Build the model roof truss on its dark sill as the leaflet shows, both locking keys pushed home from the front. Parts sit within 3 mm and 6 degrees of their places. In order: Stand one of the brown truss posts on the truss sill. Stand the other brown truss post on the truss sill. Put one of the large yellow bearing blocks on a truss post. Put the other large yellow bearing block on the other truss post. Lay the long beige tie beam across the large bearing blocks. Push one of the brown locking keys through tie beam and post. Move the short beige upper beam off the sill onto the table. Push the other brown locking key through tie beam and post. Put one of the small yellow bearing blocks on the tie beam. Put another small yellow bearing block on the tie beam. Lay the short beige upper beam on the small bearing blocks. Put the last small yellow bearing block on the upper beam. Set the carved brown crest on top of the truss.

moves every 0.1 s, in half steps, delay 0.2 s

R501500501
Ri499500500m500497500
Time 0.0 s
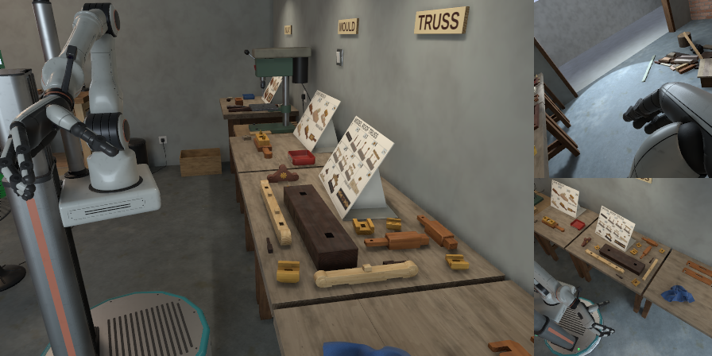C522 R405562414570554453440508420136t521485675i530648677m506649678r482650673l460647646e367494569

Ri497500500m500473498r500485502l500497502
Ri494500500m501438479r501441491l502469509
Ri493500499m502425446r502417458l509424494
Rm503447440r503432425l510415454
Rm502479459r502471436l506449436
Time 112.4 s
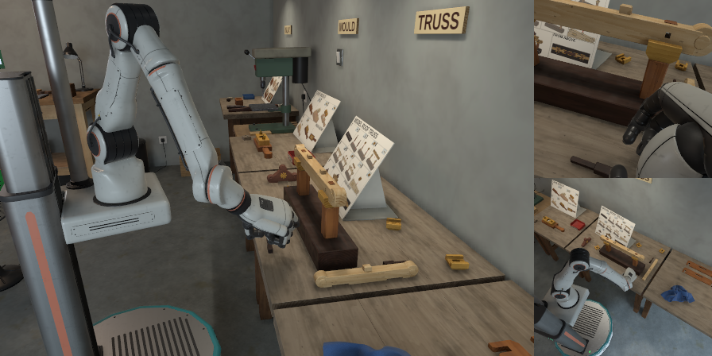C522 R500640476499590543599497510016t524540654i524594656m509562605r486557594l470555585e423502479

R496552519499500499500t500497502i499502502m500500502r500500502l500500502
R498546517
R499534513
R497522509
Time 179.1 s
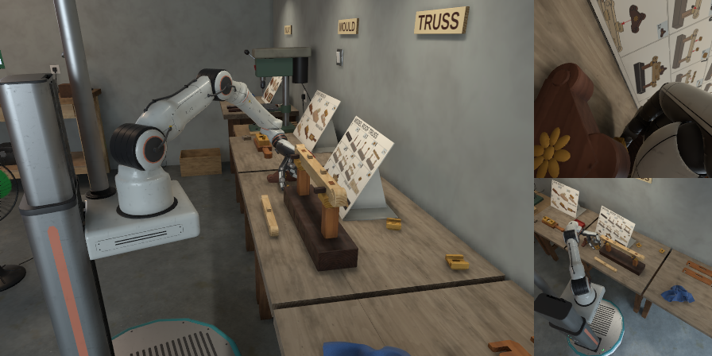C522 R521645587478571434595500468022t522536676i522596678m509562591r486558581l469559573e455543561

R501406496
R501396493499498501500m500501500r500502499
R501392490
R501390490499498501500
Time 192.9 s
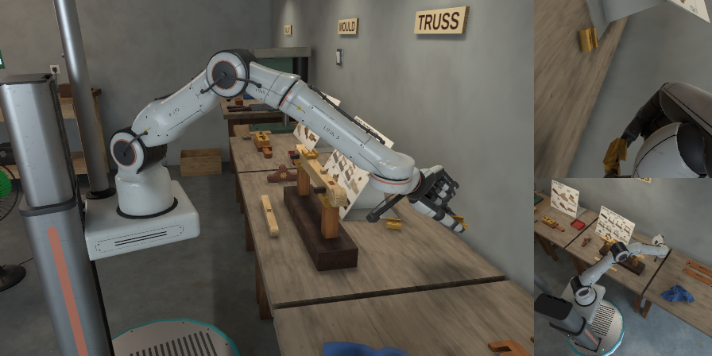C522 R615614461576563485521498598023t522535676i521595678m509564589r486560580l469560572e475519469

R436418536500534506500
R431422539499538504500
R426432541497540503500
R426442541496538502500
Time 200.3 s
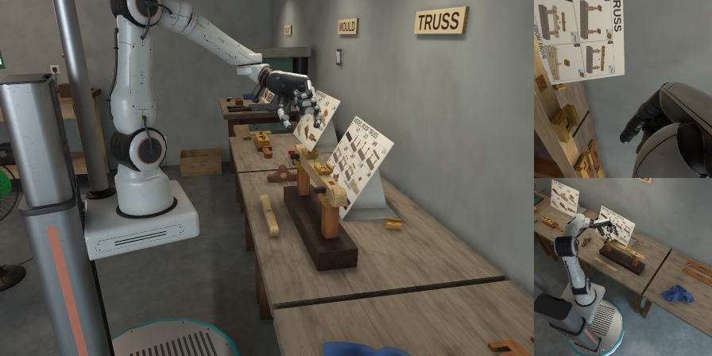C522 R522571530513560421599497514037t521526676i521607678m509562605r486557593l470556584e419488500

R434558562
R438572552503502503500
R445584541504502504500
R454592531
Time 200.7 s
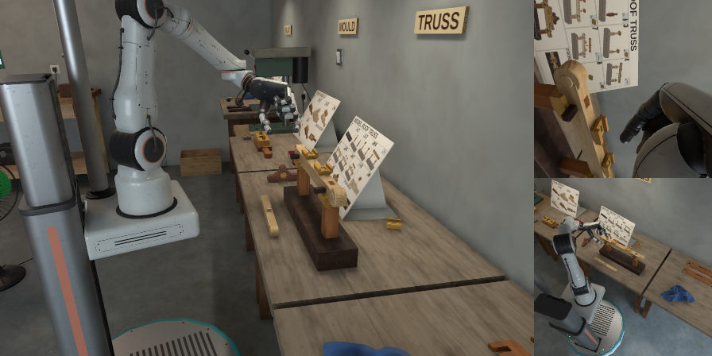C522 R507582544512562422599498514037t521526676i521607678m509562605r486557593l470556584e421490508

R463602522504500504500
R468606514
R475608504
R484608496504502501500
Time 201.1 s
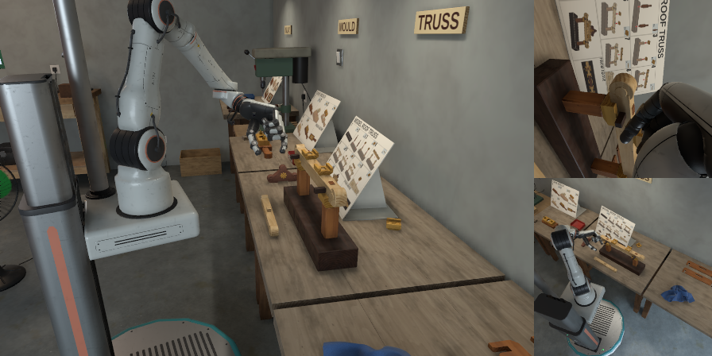C522 R499603550511563423599499514037t521526676i521607678m509562605r486557593l470556584e425493519

R491604486
R498594479
R499578475504500498500
R501554476
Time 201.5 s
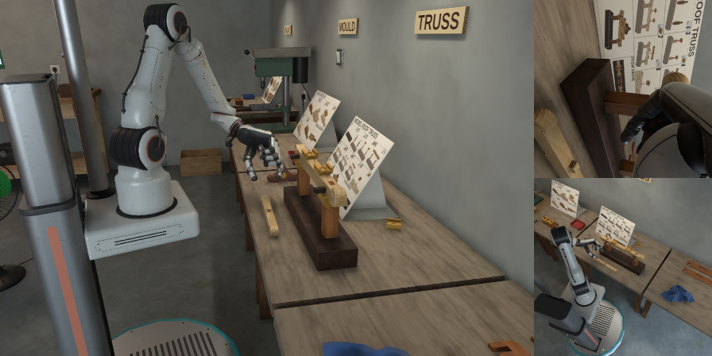C522 R497626548510563423599500513037t521526676i521607678m509562605r486557593l470556584e430500532

R501528482
R500510489
R500500497501500501500
hold
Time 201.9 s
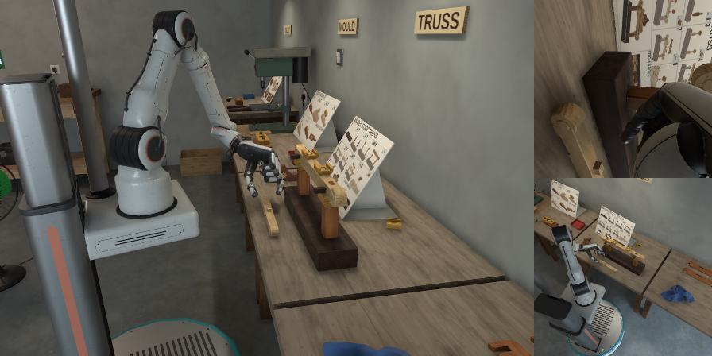C522 R497634544510564424599499512037t521526676i521607678m509562605r486557593l470556584e433503535

hold
R500508489t500505500i500494500
R502520480
R503534470t500505500i500494500
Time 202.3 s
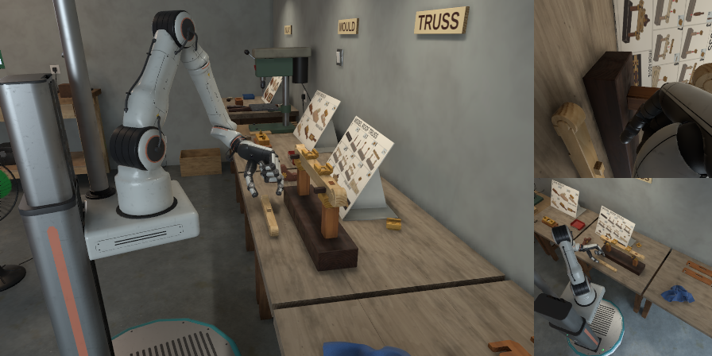C522 R497634544510564424599499512036t521527676i521606678m509562605r486557593l470556584e433503535

R503542467503500500500t500504500i500495500
R503542465t500503500
R503536467t501500500
R502528474t501505499i501493498m500500498r500500499l500500499
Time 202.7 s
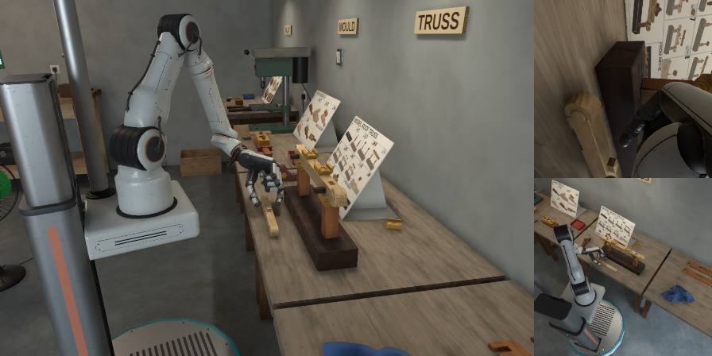C522 R498643538509565424599499512027t521533676i521599678m509562605r486557593l470556584e436505538

R501518484t500499500i500499500m499500500r500500501l500500501
R500508492t500505499i501495499m500500499r500500499l500500499
Rt500509498i501491498m500500496r500500496l501500496
Rt499500500i499502500m500500501r500500501l501500500
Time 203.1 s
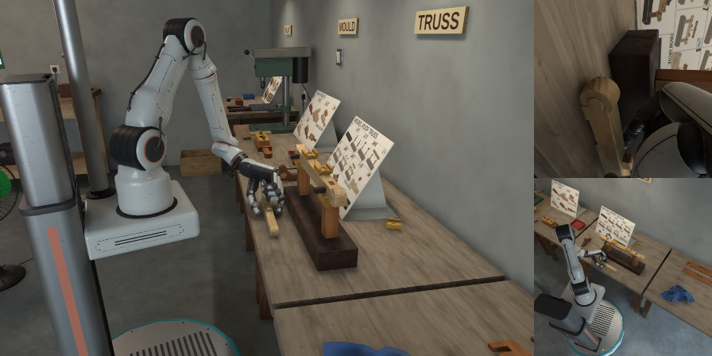C522 R498648534510565425599499512023t522535676i522596678m509562605r486557593l470556584e439507539

Rt499496501r500500502l500500502
Ri499508502
Rt500501501i499499501
Rt500508500i500491500
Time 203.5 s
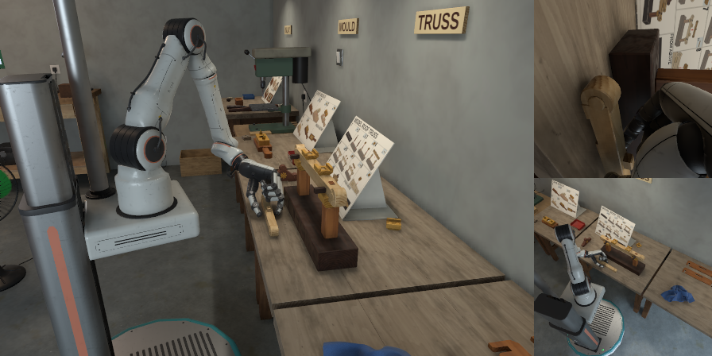C522 R498648534510565425599499512023t521535676i522597678m509562605r486557594l470556584e439507539

Rt500512501i500487500
Rt500511500i500492500
Rt500503500i500499500
Rt501503498i501493498
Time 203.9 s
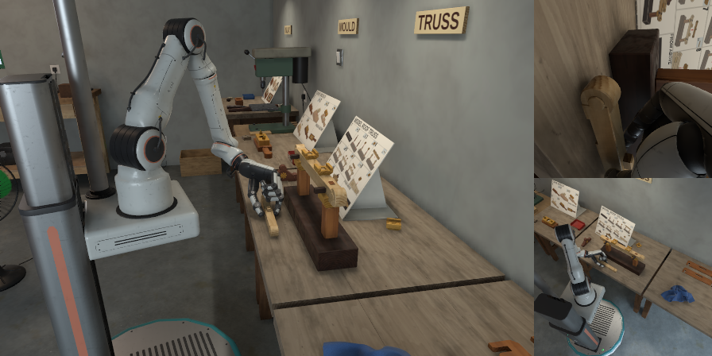C522 R498648534510565425599499512010t521544677i522589679m509562605r486557594l470556585e439507539

Rt501510497i502485496m500500496r500500497l501500497
Rt502518494i503479493r500500496l501501496
Rt502520494m500500495r500500496
Rt502521494i503480494m500500495r500500496l501501496
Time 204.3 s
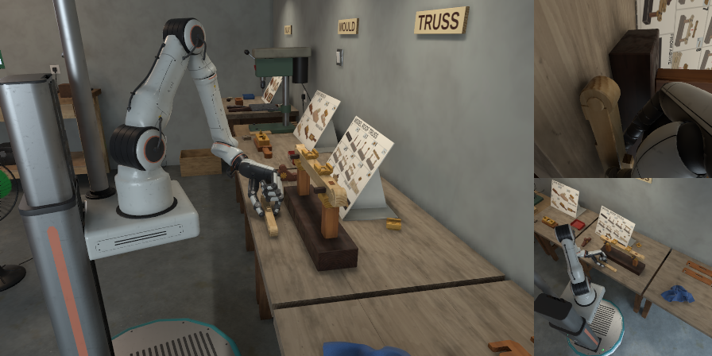C522 R498648534510565425599499512009t521544676i522586678m509562602r486557591l470556582e439507539

Rr500500496
Rm500500496r500501496l501501497
Rm500500496r500501496l500501497
hold
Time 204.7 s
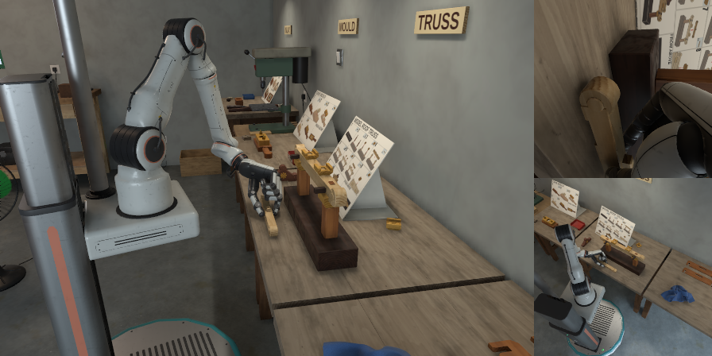C522 R498648534510565425599499512008t521544677i522585679m509562597r486558586l470557578e439507539

Ri503481493m500500496r499501496l500501497
R500498497
Rm500500496r499501497l500501497
hold
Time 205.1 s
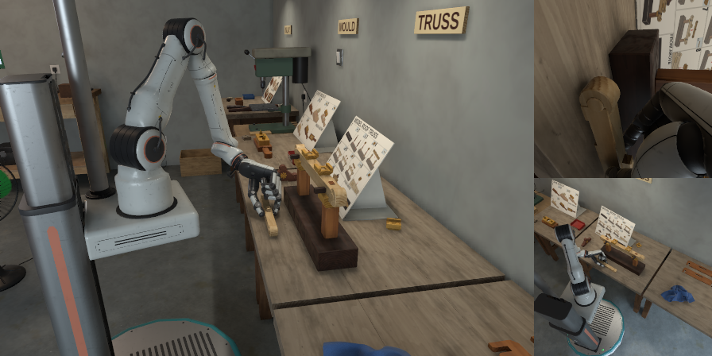C522 R498648534510565425599499512009t521544677i522585678m509562593r486558582l470558574e439507539

Rm500501497r500502498
hold
R500498497
R500486497
R500464497
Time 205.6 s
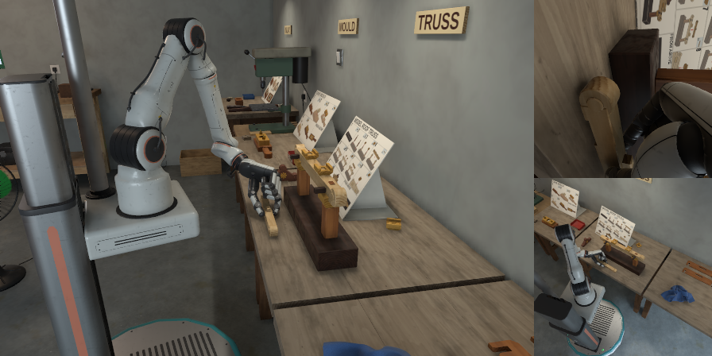C522 R498647534510565425599499512009t521544677i522585678m509563589r486560579l469559572e439507539

R500438497
R500416497499498501500
R504400496
R504394493
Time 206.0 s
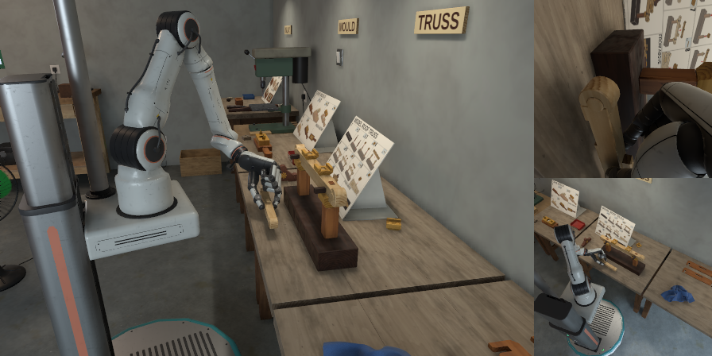C522 R498635534510565425599499513009t521544677i522585678m509563589r486560579l469559572e434500530

R508392488
R511392485
R516394482
R520396478
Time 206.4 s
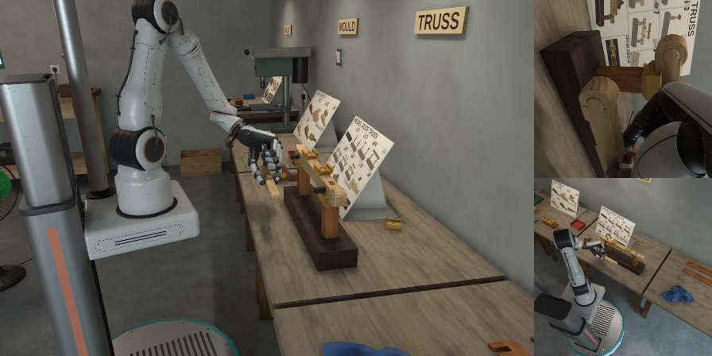C522 R500612532510565425599500514009t521544677i522585678m509563589r486560579l469559572e424491512

R526398472
R531402466497500500500
R540406458
R545416452
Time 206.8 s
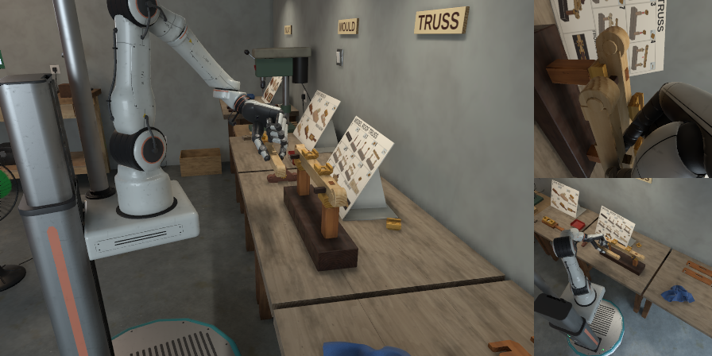C522 R504593527510565425599500514009t521544677i522585678m509563589r486560579l469559572e417488500

R555424444497498500500
R560436439
R567452431499498499500
R573468428
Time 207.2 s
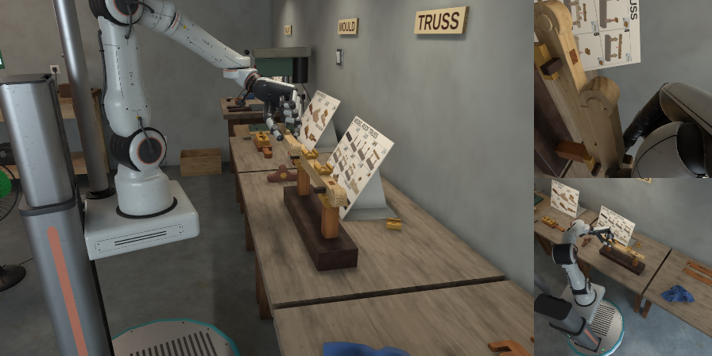C522 R517574515510565425599502514009t521544677i522585678m509563589r486560579l469559572e409488489

R578496434500498497500
R577526446
R557548480
R526562519
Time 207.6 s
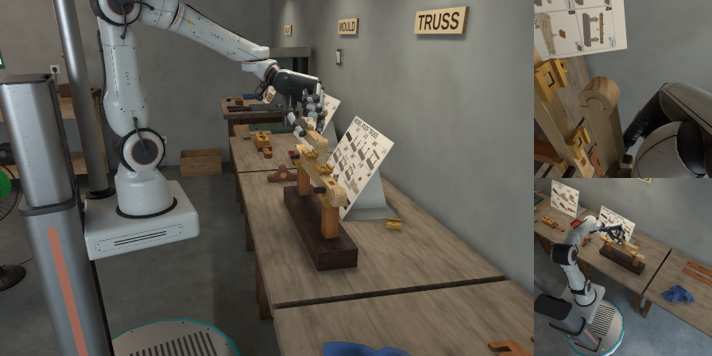C522 R533572501509566425599502514009t521544677i522585678m509563589r486560579l469559572e412488492

R504558542
R496544540
R495524526
hold
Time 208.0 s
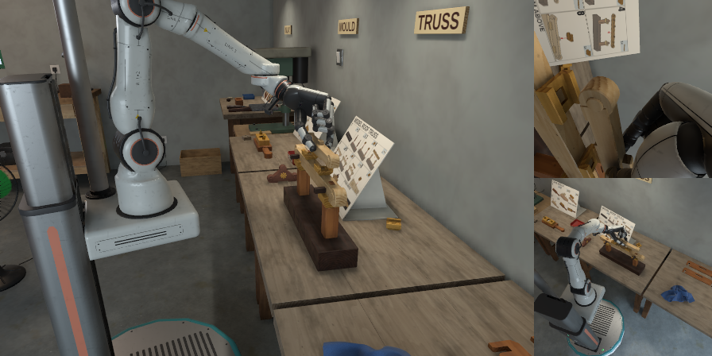C522 R536583507511565424599501515009t521544677i522585678m509563589r486560579l469559572e421488497

R497500500501500499500
hold
hold
R500502500501500499500
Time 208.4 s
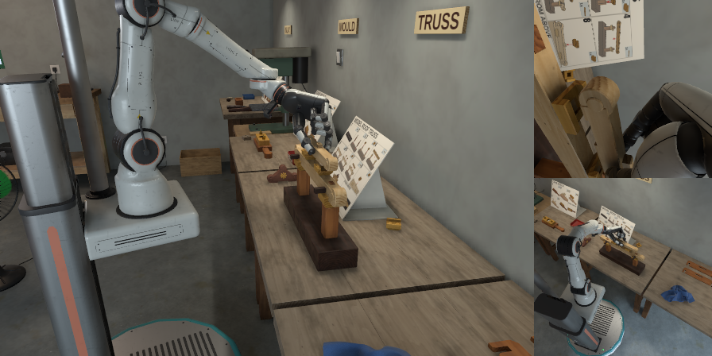C522 R536585508511565425599500515009t521544677i522585678m509563589r486560579l469559572e422488498

R500510500
R499512504503498500500
R499510507
R497506509
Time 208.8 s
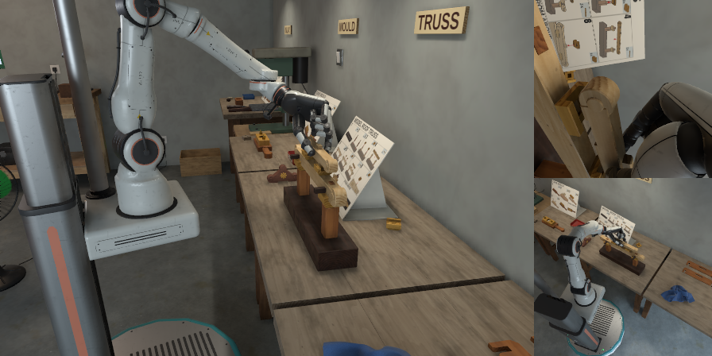C522 R536587509512566425599499515009t521544677i522585678m509563589r486560579l469559572e422489498

R497504509
R496502510
R496504510
R497504509
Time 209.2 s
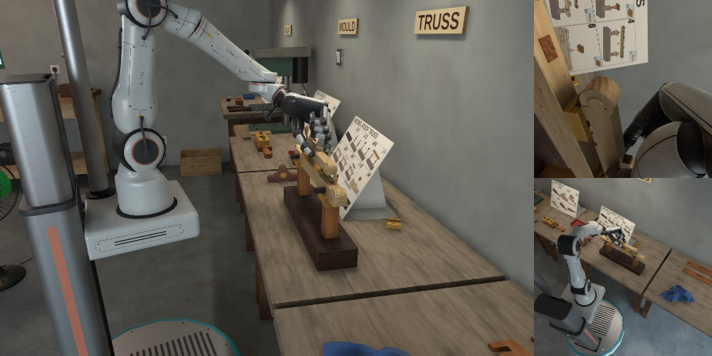C522 R536588511512566426599499516009t521544677i522585678m509563589r486560579l469559572e423489499

R497502509
R497502509
R497504509
R499504507
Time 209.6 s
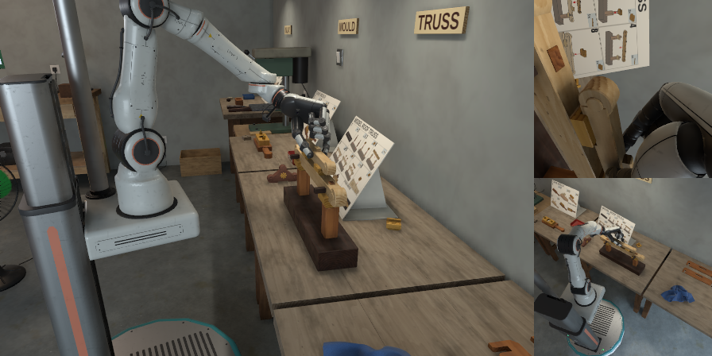C522 R535589513512566426599499516009t521544677i522585678m509563589r486560579l469559572e424489500

R497502506
R497502506
R497504506500500500500
R497504506
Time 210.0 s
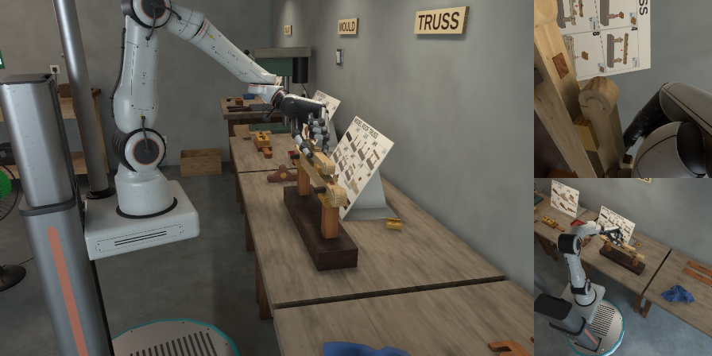C522 R535590515512566426599499516009t521544676i522585678m509563589r486560579l469559572e425489501

hold
hold
R498500496
R500500494
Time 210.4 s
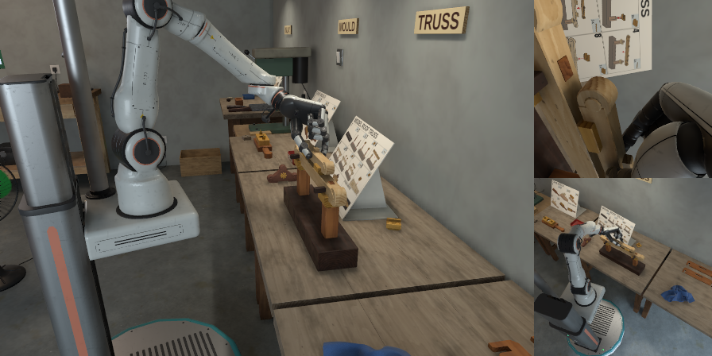C522 R535590515512566426599499516009t521544676i522585678m509563589r486560579l469559572e425489502

R500500492
R500500494
R499502499
hold
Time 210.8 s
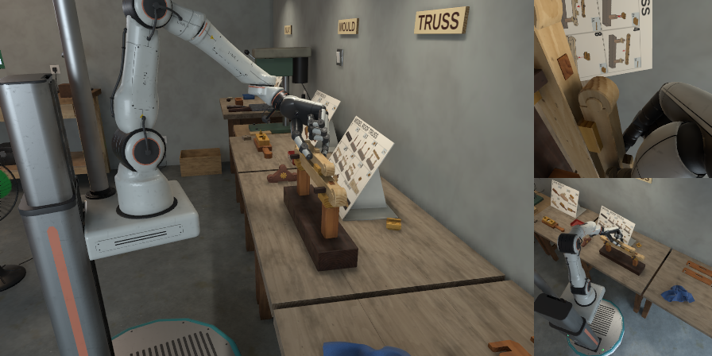C522 R535591514512566426599499516009t521544677i522585678m509563589r486560579l469559572e425489501

R499502499
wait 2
Rt502515496i502486496
Rt501504499i501496499
R499502499t500499500i500501500
Rt500499500i500501500
Rt500498500i499501500
Rt500498500i499502500
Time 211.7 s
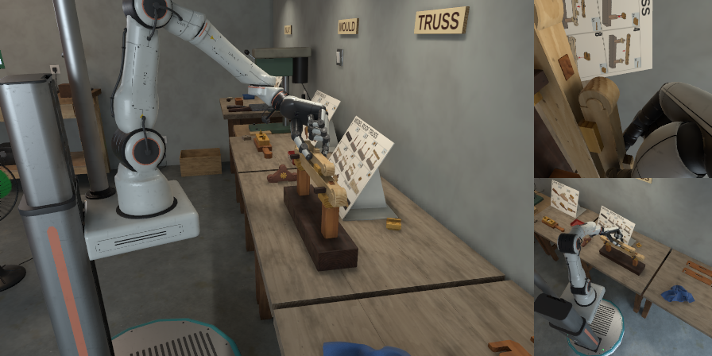C522 R535591515512566426599499516012t521543677i522587679m509563589r486560579l469559572e425489501

Rt500494500i499508500m500500503r500499502l500499502
Rt501490500i500513499m500499507r500499505l500498505
Rt501486500i500515499m500499505r500498505
Rt500485500i500515500m500499509r500498509l501498507
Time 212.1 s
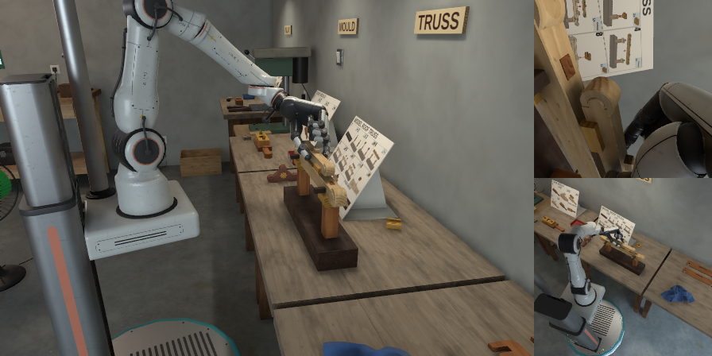C522 R535591515512566426599499516022t521536677i521595678m509563592r486559582l469558574e425489502

Rt500491500m499500509l501500505
Rm499500508r500500505l500500504
Rm500500504r500500503l500500502
Rm500500502r500500503l500500502
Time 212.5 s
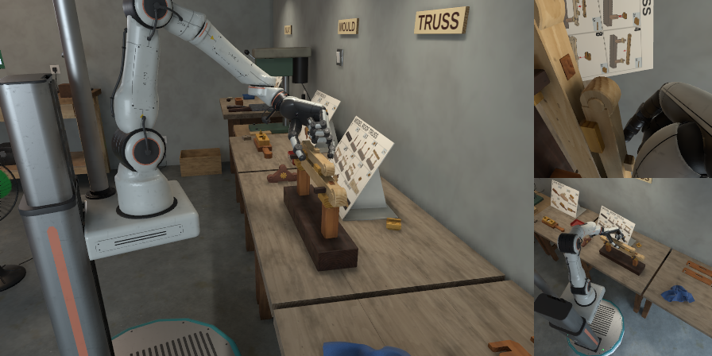C522 R535591515512566426599499516042t521523677i521610678m508562603r486557591l469557581e425489502

Rl501500502
Rm500500501l501499501
Rl501499501
hold
R499496501
R500486508502500504500
R502476513502500510500
R509474511502498518500
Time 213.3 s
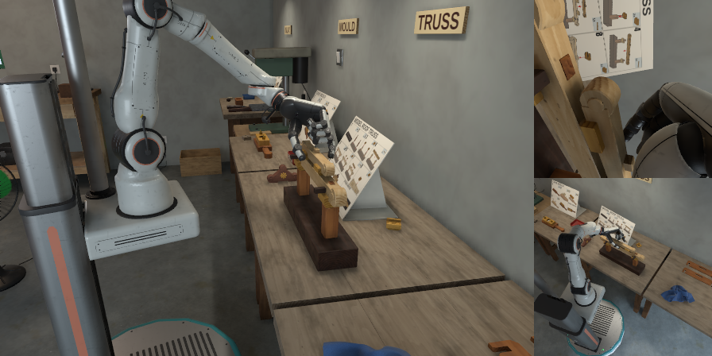C522 R535591515512566426599500516043t521522677i521610678m509562605r486557594l470556584e425489502

R517476508504496528500
R530480500507494534500
R539484496510492534500
R548488490514492532500
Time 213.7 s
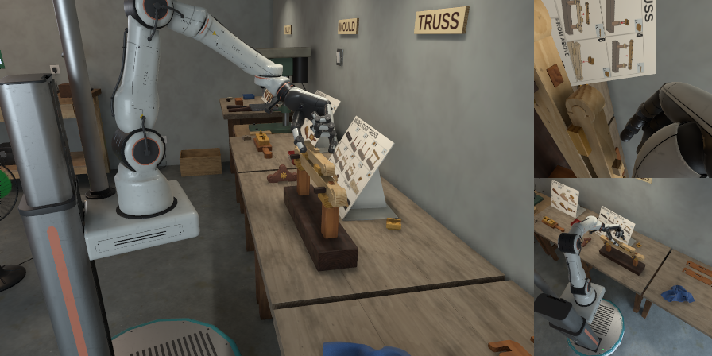C522 R537586518502568427597515518043t521522677i521610678m509562605r486557594l470556584e428490502

R552492486515490531500
R557498480518488528500
R563504477521486525500
R567512472522484523500
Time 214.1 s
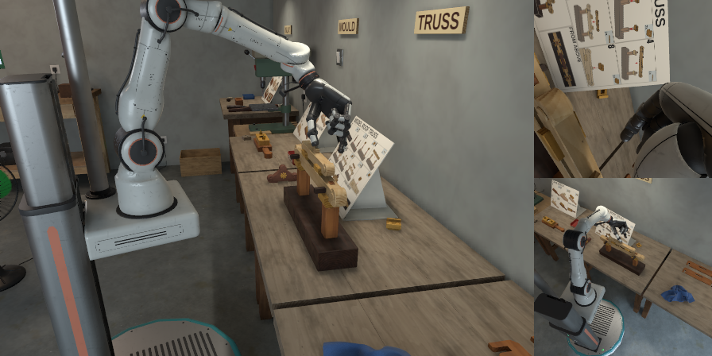C522 R546584517491573432590535525043t521522677i521610678m509562605r486557594l470556584e436492503

R568520468522482520500
R570528464523482516500
R567536464526482513500
R564542464527480512500
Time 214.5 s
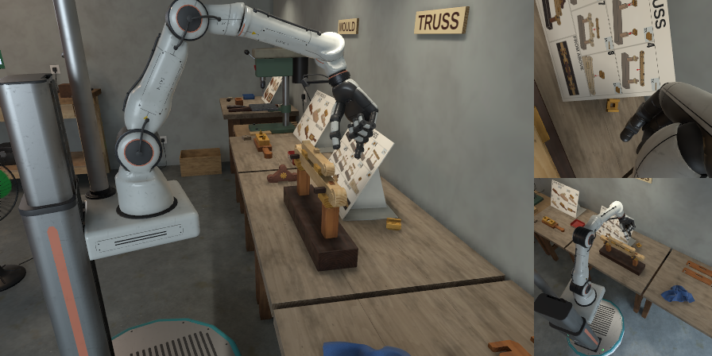C522 R562588511483581443577547544043t521522677i521610678m509562605r486557594l470556584e455500502

R564550464527478509500
R558554467527478506500
R554558471527478503500
R550560478528478499500
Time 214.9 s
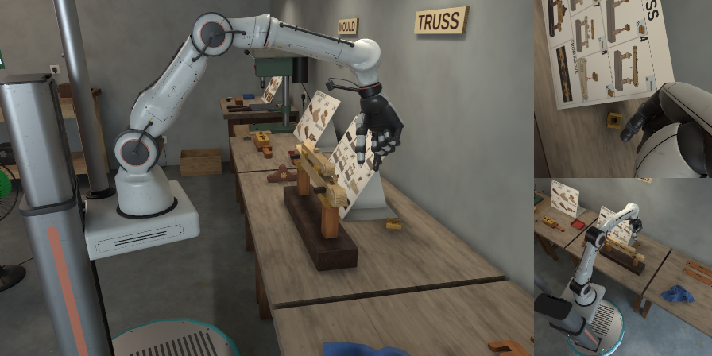C522 R576598505483589457564543564043t521522677i521610678m509562605r486557594l470556584e470511496

R546562486528478499500
R541560494528478496500
R538560503528478493500
R533554512527480492500
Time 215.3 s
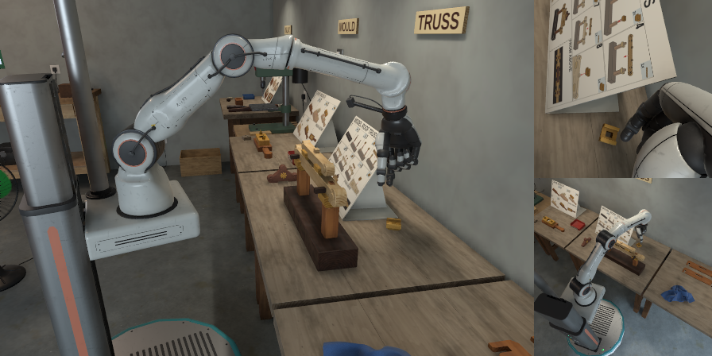C522 R588611502488595473550529581043t521522677i521610678m509562605r486557594l470556584e483524490

R528552520527480492500
R521548528525482491500
R514544532521484492500
R507536528514488494500
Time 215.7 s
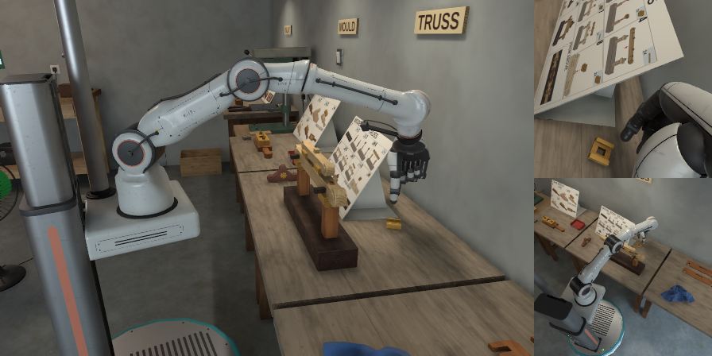C522 R596623506496599491537510592043t521522677i521610678m509562605r486557594l470556584e490537486

R503530520510492495500
R500516511
hold
hold
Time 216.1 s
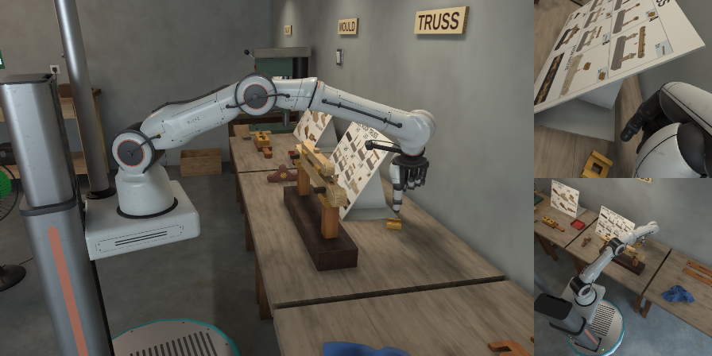C522 R599630512500600500530500596043t521522677i521610678m509562605r486557594l470556584e493543485

hold
hold
hold
R496496502
R494496503
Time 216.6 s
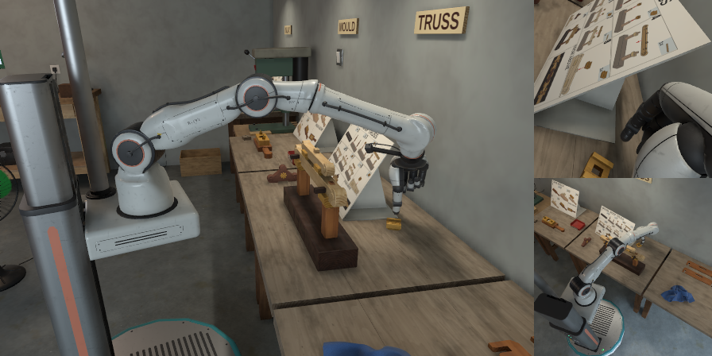C522 R599631512501600500530499595043t521522677i521610678m509562605r486557594l470556584e493542485

hold
hold
R497500500t500502500i500499500
R497512500t500503500i500497500
R499526499t500509499i501491499m500500497r500500498l500500498
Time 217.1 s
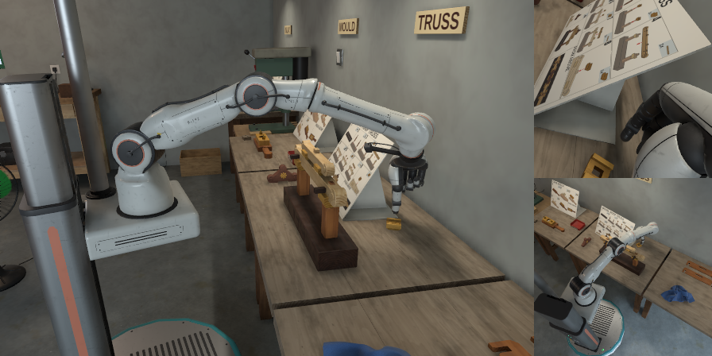C522 R598630513501600500530499595043t521522677i521610678m509562605r486557594l470556584e492542485

R499542499t500504500i500496500m500500499r499500500l500500501
R497548497t500499500i500501500m500500501r500500501l500500501
R497552497r500500501
R499548499
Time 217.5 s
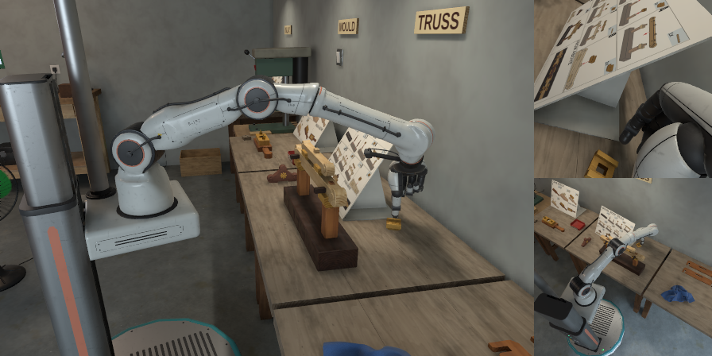C522 R598637513500600501530499595034t522529676i522605678m509562604r486557593l470556584e494545485

R497534500
R497522500
hold
R497502500
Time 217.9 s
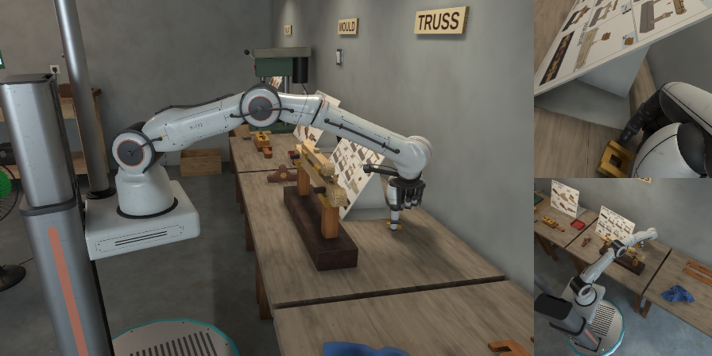C522 R598647512500600501530499595038t522525677i522607678m509562606r486557594l470556585e495549485

hold
hold
Rt500506500i500494500
Rt500512500i500489500
Rt500512500i500488500
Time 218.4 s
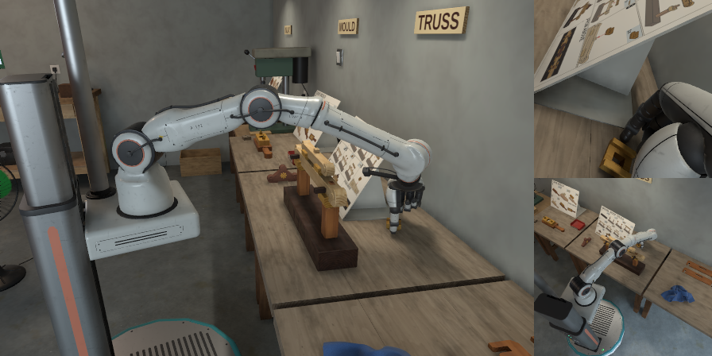C522 R598648512501600500530499595038t522525677i522607678m509562606r486557594l470556585e495549485

Rt500501500i500499500
Rt500503499i500495499m500500499r500500498l500500499
Rt501510498i501489498m500499495r500500496l501500496
Rt501515497i501484497r500500496
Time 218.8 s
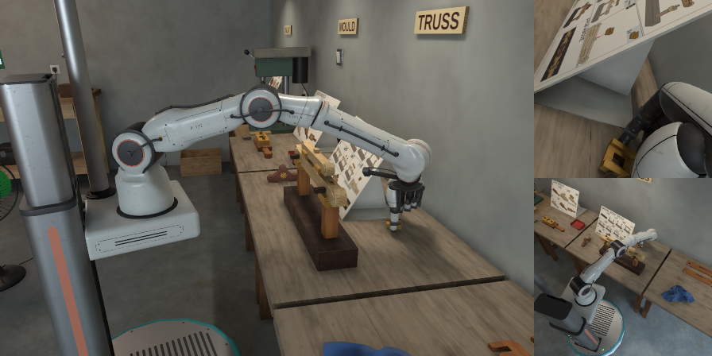C522 R598647512501600500530499595025t521534677i522599678m509562605r486557594l470556585e495549485

Rm500500495r500500496l501501496
Rt501516496i502485496m500500495r500500496l501501496
Rr500500496
Rt501516497m500500496r500501496l500501497
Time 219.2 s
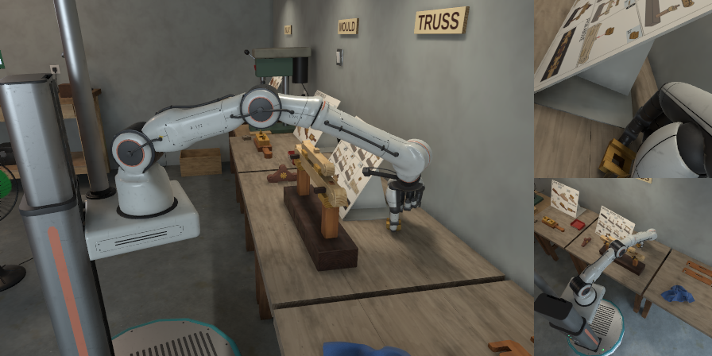C522 R598648512501600500530499595022t522536676i521596678m509561599r486557589l470556580e495549485

Rt501515497m500500496r500501496l500501497
hold
R497488500m500501496r499501496l500501497
R494468497499502501500
